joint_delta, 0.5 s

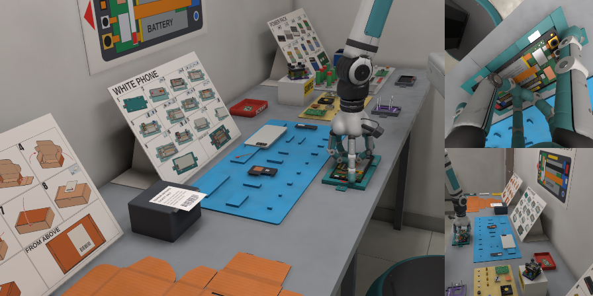R joints -26 30 132 0 19 45, 399 166 18, 0 0 -100, 94 -33 0, 0, tips 0 -6 133, 103 -33 138, 6 5 133, -7 5 133, -107 -35 134. Torso joints 705. Base. Camera 519 1361 576, 16 -90 -39, -99 -15 -6

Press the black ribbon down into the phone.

R499517497501489501500t500513488i504499498m490489489r511490489l506502505 B500500500
